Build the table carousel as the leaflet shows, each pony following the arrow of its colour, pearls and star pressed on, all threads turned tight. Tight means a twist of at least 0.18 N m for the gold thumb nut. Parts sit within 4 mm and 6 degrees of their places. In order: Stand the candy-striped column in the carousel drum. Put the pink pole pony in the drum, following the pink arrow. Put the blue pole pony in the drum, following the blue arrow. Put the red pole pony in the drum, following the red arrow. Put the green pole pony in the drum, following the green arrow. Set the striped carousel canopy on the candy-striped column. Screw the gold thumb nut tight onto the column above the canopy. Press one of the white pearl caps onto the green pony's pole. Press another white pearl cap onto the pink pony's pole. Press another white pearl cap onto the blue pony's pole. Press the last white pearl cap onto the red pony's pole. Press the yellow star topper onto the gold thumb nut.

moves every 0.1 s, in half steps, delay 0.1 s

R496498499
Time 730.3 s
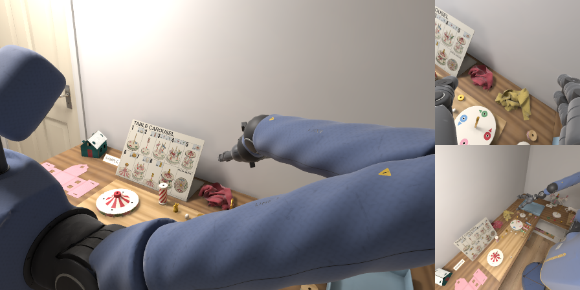C527 R538617472512552584597475502152t500408677i515590678m485590678e567532306

R498494499
R498488499e506504492
R498480499e507494494
R496472499e507486496
R496466499e507480496
R496458499e507474494
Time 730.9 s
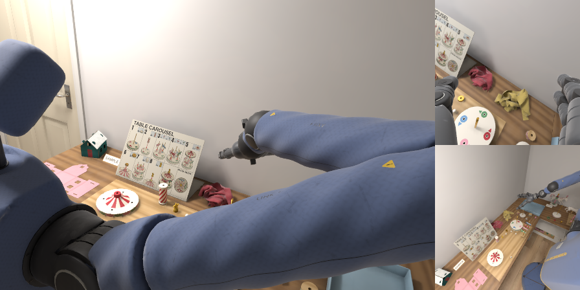C527 R538614472512552584597475502152t500408677i515590678m485590678e566528306

R498450499e504468493
R498444499e503464491
R496444499e503464491
R496450499e507466494
R498454501e507468494
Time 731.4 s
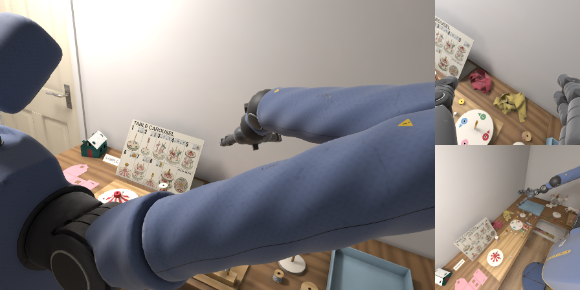C527 R538601472512552584597475502152t500408677i515590678m485590678e566517305

R498454501e507470494
R496454499e506470492
R496456499e507472494
R496458499e508472493
R498456499e508470493
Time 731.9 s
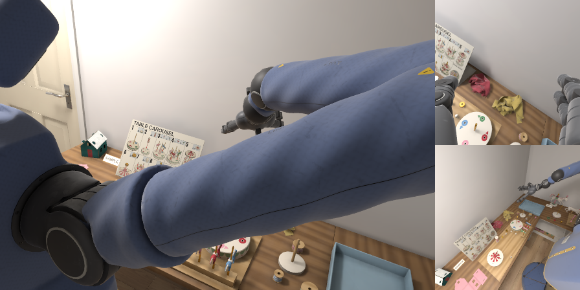C527 R538589472512552584597475502152t500408677i515590678m485590678e566503306

R498452499e506468492
R496454499e506470492
R496456499e507472494
R496458499e508472493
R496458499e508472493
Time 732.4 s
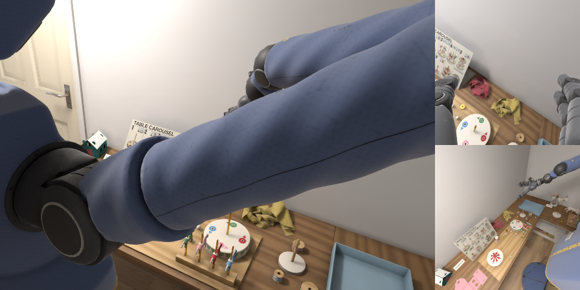C527 R538579472512552584597475502152t500408677i515590678m485590678e566494306

R496458499e508474493
R498458499e508474493
R498454499e508470491
R496452499e506468492
R496454499e507470494
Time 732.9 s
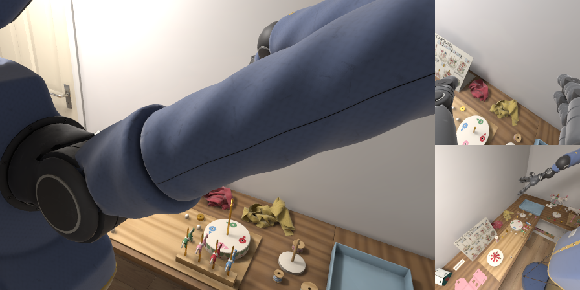C527 R538567472512552584597475502152t500408677i515590678m485590678e566481306

R496456499e508472493
R496454499e508472491
R496454499e506472492
R496456499e508472491
R496456499e508472493
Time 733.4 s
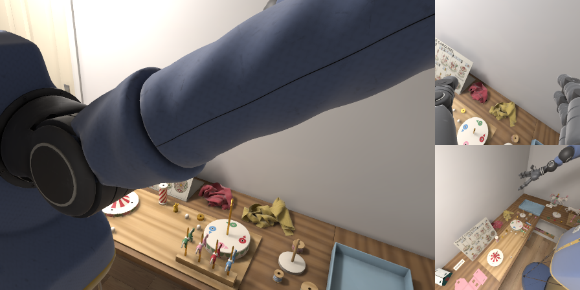C527 R538556472512552584597475502152t500408677i515590678m485590678e566472306

R496454499e508470491
R496456499e508472491
R496456499e508472491
R498458499e508474493
R498462499e511474495
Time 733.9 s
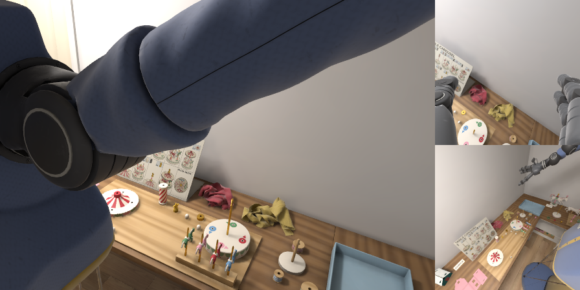C527 R538545472512552584597475502152t500408677i515590678m485590678e566461306

R496470499e513480496
R496478499e511490495
R496486499e508502491
hold
hold
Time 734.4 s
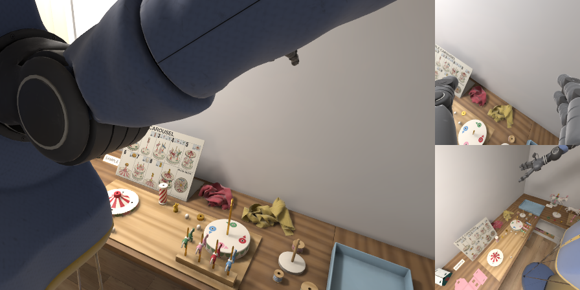C527 R538539472512552584597475502152t500408677i515590678m485590678e567453307

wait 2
B500502499
B498511494
B495524487
B493537480
B492547474
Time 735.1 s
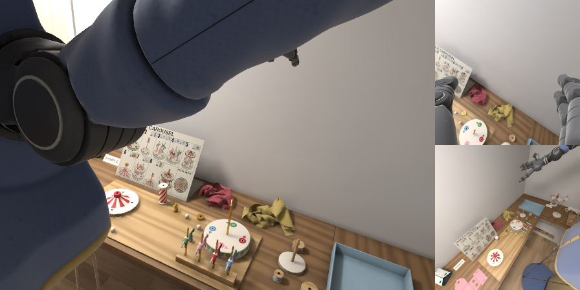C527 R537540471513552584597475500152t500408677i515590678m485590678e560452305

B491555470
B490560467
B489563465
B489561466
B490557469
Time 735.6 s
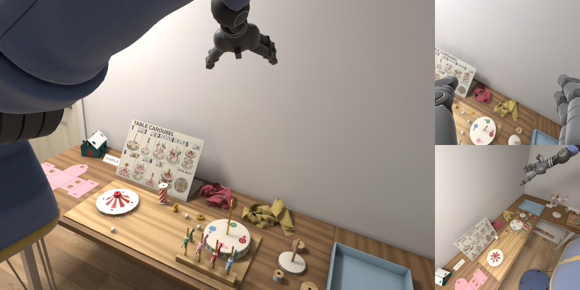C527 R519539466523552582596474490152t500408677i515590678m485590678e526452298

B492551473
B493540478
B494529484
B497516491
hold
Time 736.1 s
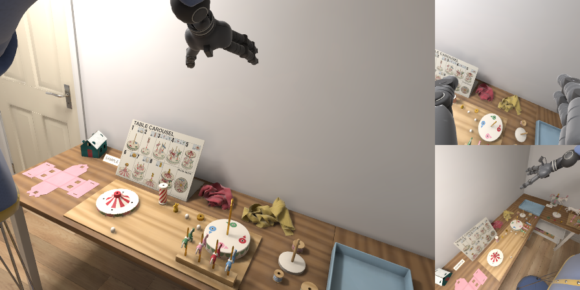C527 R506539462530552580595474481152t500408677i515590678m485590678e498454293

hold
hold
hold
hold
hold
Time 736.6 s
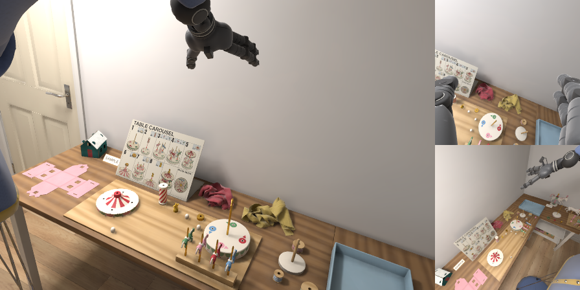C527 R507539461530552580595475480152t500408677i515590678m485590678e496453293

hold
hold
R501498496t500501500i500499500m500499500
R504498486502504506500t500509500i500491500m500491500
R508496472505510515500t500512500i500488500m500488500
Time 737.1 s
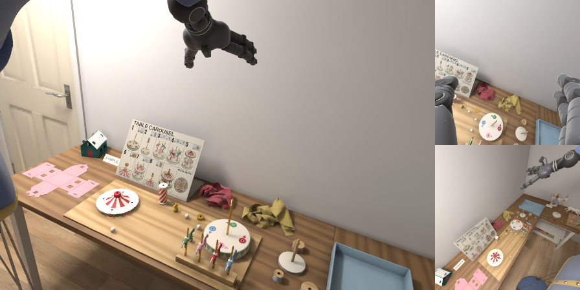C527 R506539462531552580595475480152t500408677i515590678m485590678e496453293

R515498454508516527500t500511499i500489499m500489499
R520502442510520534500t500508499i500490499m500490499
R518508442511522538500t500506500i500489500m500489500
R514514450512522540500t500506500i500488500m500488500
R510518457510522541500t500506500i500488500m500488500
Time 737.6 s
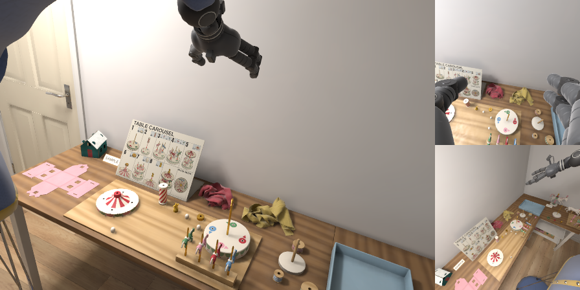C527 R511540449528554580594501466124t500424677i515571678m485571678e497470276

R506524465511522543500t500507500i500488500m500488500
R502526470513522544500t500508500i500488500m500488500e491570448
R496532474512524548500t500509500i500488500m500488500e480540456
R493538477514526552500t500509500i500488500m500488500e482540461
R489546484513528557500t500509500i500489500m500489500e498566467
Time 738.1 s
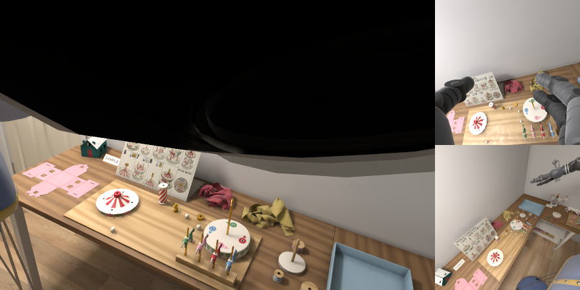C527 R513548439521555581573546450091t500437677i515551678m485551678e496491261

R489550491513528559500t500510500i500495500m500495500e504566478
R485552500511528557500t500510500i500496500m500496500e505540490
R481550508506526557500t500511500e511526501
R477552513503526553500t500501500
R474550518503526551500t500505499i500494499m500494499
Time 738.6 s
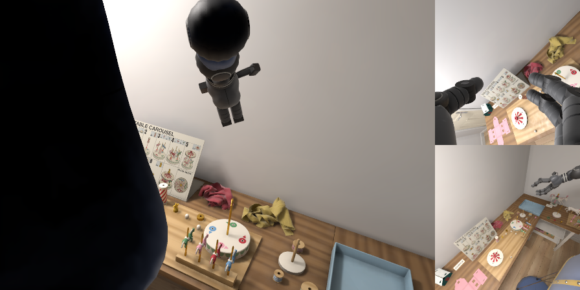C527 R510561438513555583530577444069t500451677i515543678m485543678e499503259

R472552519500526550500t500501500i500499500m500499500
R470550519498524549500t500507500i500496500m500496500
R469546522497522545500t500503500i500502500m500502500
R471540521494520537500i500502500m500502500
R473536521493518533500
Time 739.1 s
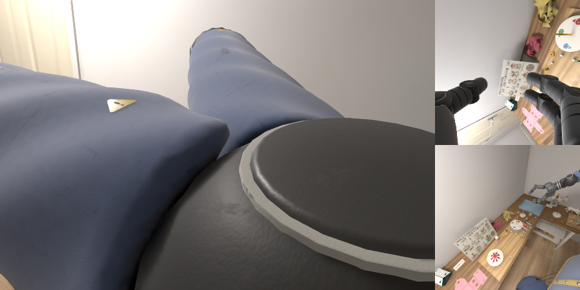C527 R504575443505559581480580443060t500457677i515539678m485539678e508522265

R473534521493518531500e531630547
R471532521490518528500e531612555
R467532522488518529500e530596564
R463536524486520531500
R463540522484522532500
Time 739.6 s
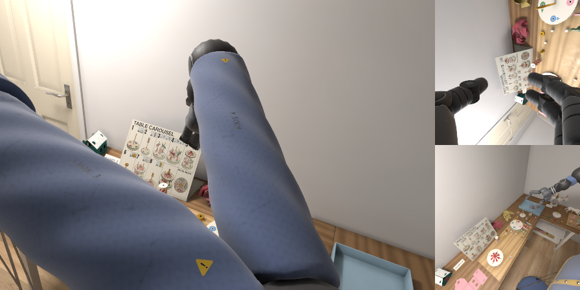C527 R497586448500565576449566444062t500457676i515541678m485541678e518557281

R461540522482522530500
R460536520479522529500
R461534518479522527500
R463530515478524523500
R466526512479522519500
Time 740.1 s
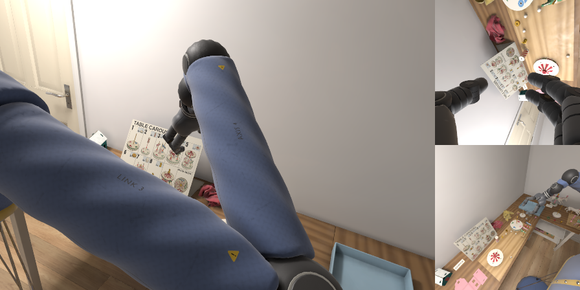C527 R487598453494576565421536450062t500457676i515541678m485541678e526576309

R470524511480520516500e521500569
R473520508481518514500e523466543
R476516503482518510500e525444534
R478516502482516510500e523440529
R478516502482516510500e521442529
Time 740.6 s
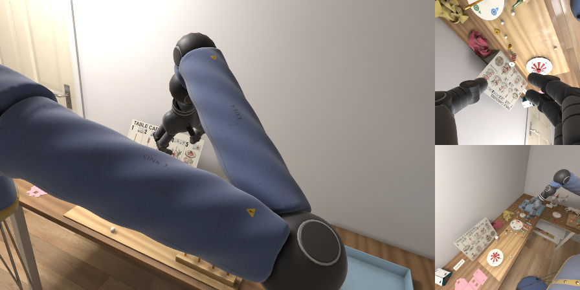C527 R481604455494585553409517461062t500457676i515541678m485541678e533568324

R482514501481516508500e520440532
R482512501483518507500e517436535
R483512499483518505500e516436533
R482514497483520505500e514436533
R484512496483520505500e511436536
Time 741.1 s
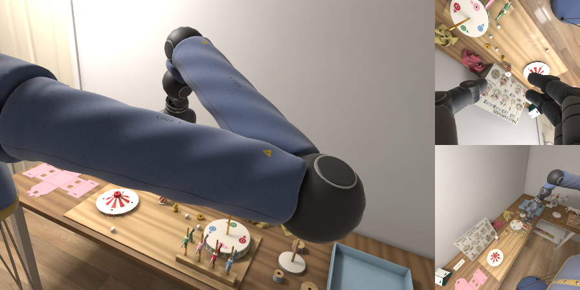C527 R477609455495591541404506473062t500457676i515541678m485541678e537555334

R484514494480520504500e509434545
R485516492478524502500e509430550
R487516491478526502500e507430552
R488516489479526500500e504438549
R490514486481524499500e502444541
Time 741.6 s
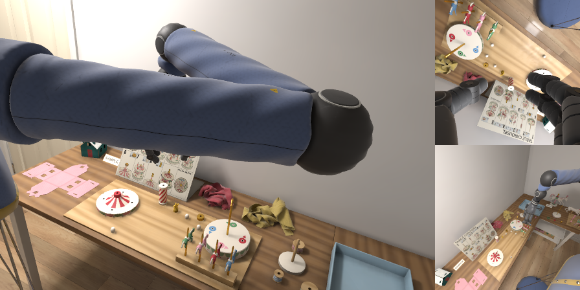C527 R474615453499597524400500496062t500457676i515541678m485541678e540534351

R492510488485518500500e497456530
R493508490489512499500e501474516
R494502495494506500500
hold
hold
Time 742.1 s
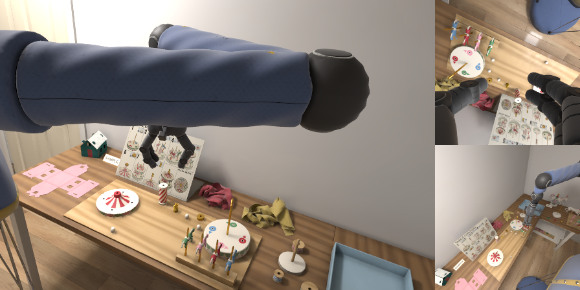C527 R473617451501599514400500508062t500457676i515541678m485541678e540527357

hold
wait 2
R496496499
R494494500
hold
R494496500
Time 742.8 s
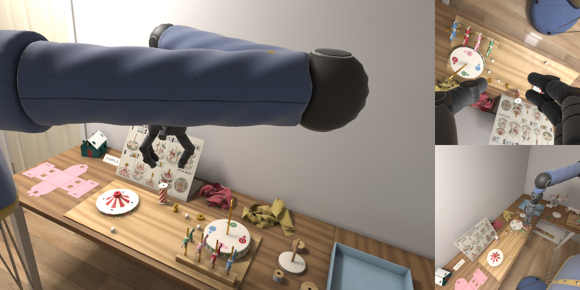C527 R473617451501599514400500508062t500457676i515541678m485541678e540526358

hold
hold
R493496519e498482509
R491498540e495458531
R485518569502504499500e489442562
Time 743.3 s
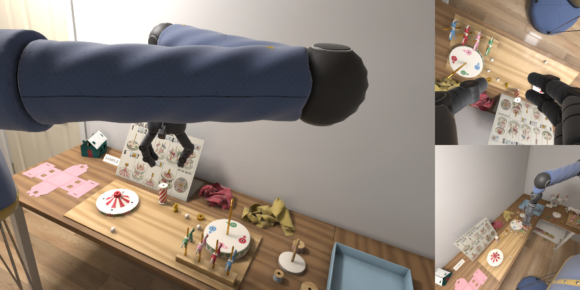C527 R472617453501599514400500508062t500457676i515541678m485541678e539525360

R483546589504506499500e482434587
R482564599506508498500e478456601
R484572599508510498500e483508595
R483578595510512497500e487548588
R483582595511512497500e484564586
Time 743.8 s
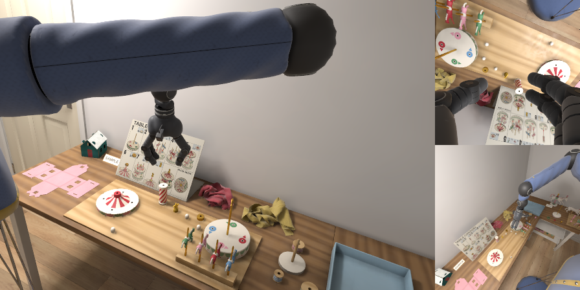C527 R468634480504598517401501516062t500457676i515541678m485541678e534516390

R482584593510512497500e481568583
R480584594510512499500e481570575
R481584591512512498500e479570569
R481586589511512497500
R480592587510510497500
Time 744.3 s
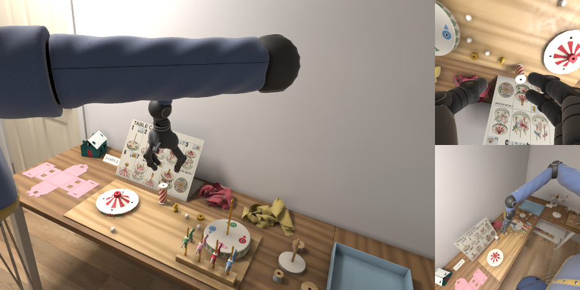C527 R465654502507597523403501526062t500457676i515541678m485541678e529529408

R482592585508508500500
R484592578508506500500e469576551
R487590569508504498500
R489572547e478576523
R491550526
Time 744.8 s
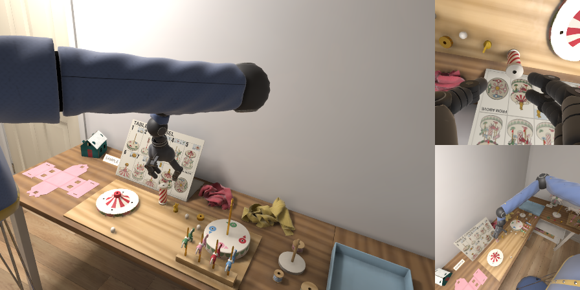C527 R462678523510596527405500532062t500457676i515541678m485541678e520548426

R495526510
hold
hold
R498498499500502500500
hold
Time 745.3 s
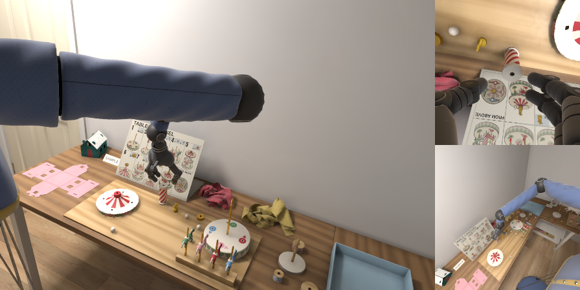C527 R461683525510595528405500532062t500457676i515541678m485541678e518555427

R496500501500500500500
hold
R496500499
R494516500
R489536499
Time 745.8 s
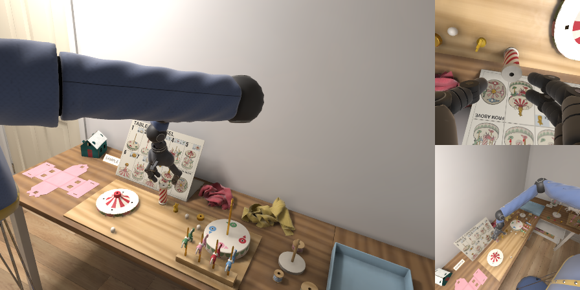C527 R461684526510596528405500532062t500457676i515541678m485541678e518556427

R491546498
R494542500
R496536501
R496528501
R498514499e496510501
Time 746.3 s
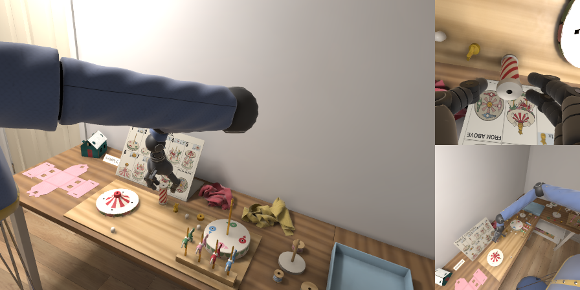C527 R460695526510596528405500533062t500457676i515541678m485541678e516563428

hold
hold
Rt500504500i500496500m500496500
Rt500505500i500495500m500495500
hold
Rt500505500i500495500m500495500
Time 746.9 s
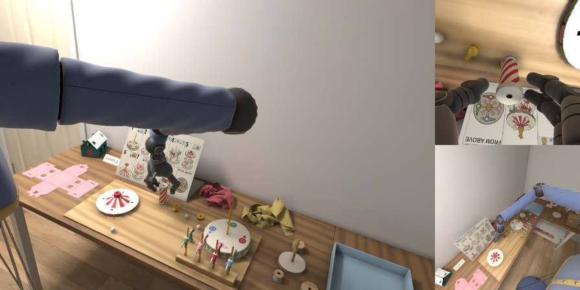C527 R460697526510596528405500533057t500459676i515539678m485539678e515564428

Rt500505500i500495500m500495500
Rt500505500i500495500m500495500
Rt500505500i500495500m500495500
Rt500505500i500496500m500496500
Rt500505500i500496500m500496500
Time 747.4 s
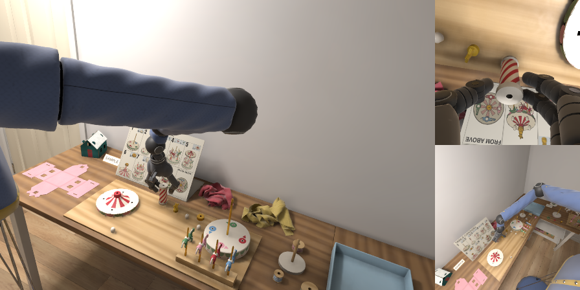C527 R460697526510596528405500533042t500467676i515532678m485532678e515564428

Rt500505500i500496500m500496500
Rt500505500i500496500m500496500
Rt500504500i500496500m500496500
Rt500499500i500496500m500496500
Rt500502500i500499500m500499500
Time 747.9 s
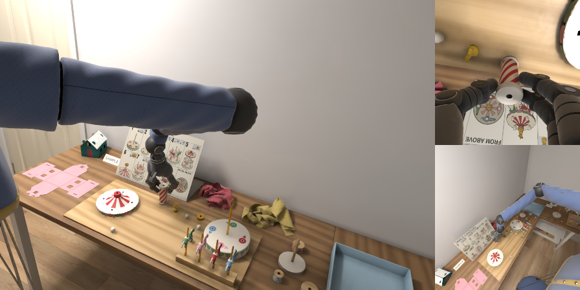C527 R460697526510596528405500533030t500473677i515526678m485526678e515564428

Rt500509497i500495498m500495498
Rt500515495i500492497m500492497
Rt500515495i500490497m500490497
Ri500489497m500489497
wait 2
R496480501
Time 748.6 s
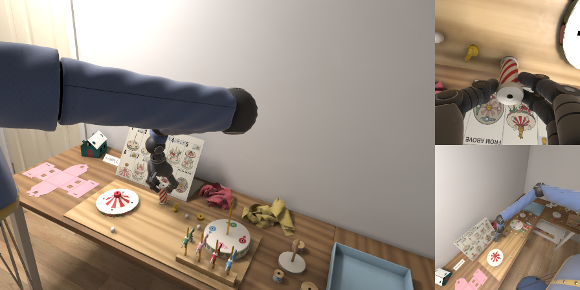C527 R460697526510596528405500533027t500475676i515525678m485525678e515564428

R499460498
R512438490
R529428477500502500500e528452469
R552420464500506500500e541442448
R565418453498508501500e545442434
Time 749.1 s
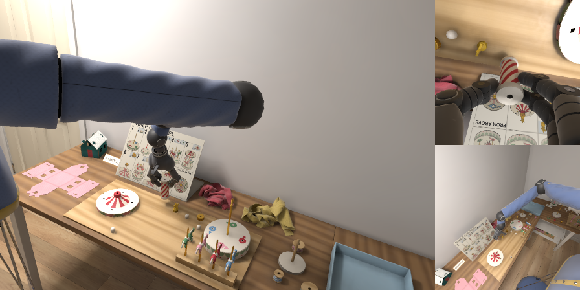C527 R463686523510595528406500533027t500475676i515525678m485525678e519557424

R574418447498510501500e544448424
R578420447498512501500e540446423
R580424445498514501500e540448417
R580426445498514501500e537454414
R583428442499514498500e534458411
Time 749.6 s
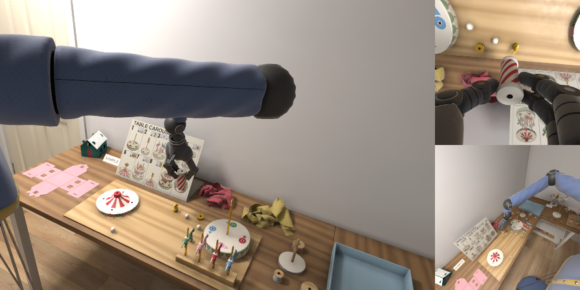C527 R485663508512596527410499543027t500475676i515525678m485525678e532540400

R583430442499514498500
R584430439498514499500e523458410
R585432441498514501500e517460411
R587436441500512500500e516466407
R584442439500510500500e512474407
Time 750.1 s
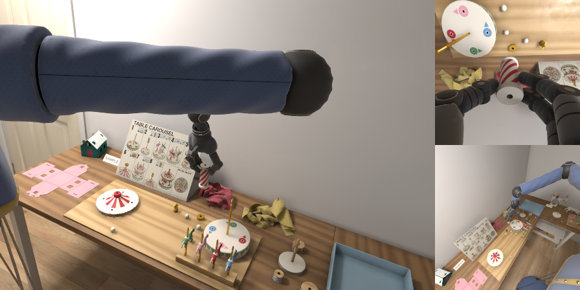C527 R506647494515595525415500553027t500475676i515525678m485525678e537530380

R589436440499510498500
R585450437498508499500
R578466445
R560488457500502500500e501500441
R534510475
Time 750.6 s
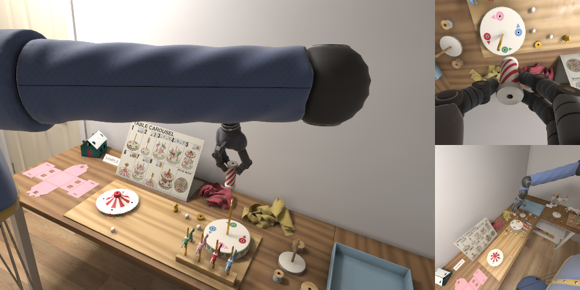C527 R529634478517596524419500559027t500475676i515525678m485525678e540525356

R510518493
R498518501
R496508501
hold
hold
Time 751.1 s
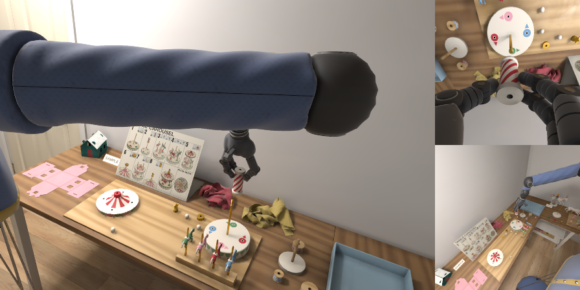C527 R534638475517596524419500559027t500475676i515525678m485525678e540526352

hold
hold
R487502491
R478506482
R478512482
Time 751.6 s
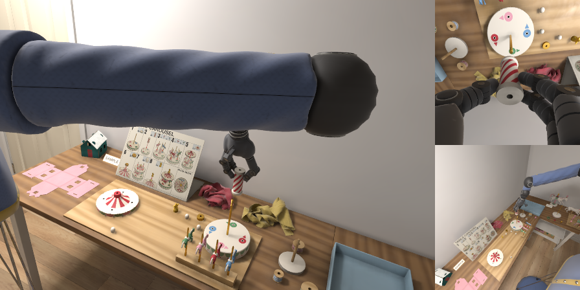C527 R534638474517596524419500559027t500475676i515525678m485525678e540526352

R484514488
R490514495
R495510497
R496506501
R496504501
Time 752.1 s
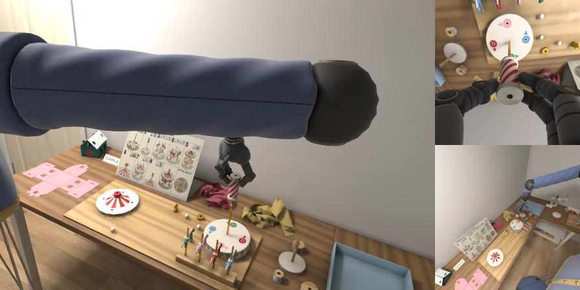C527 R531643471517596524419500559027t500475676i515525678m485525678e540529350

R496506499
R498506499
hold
hold
hold
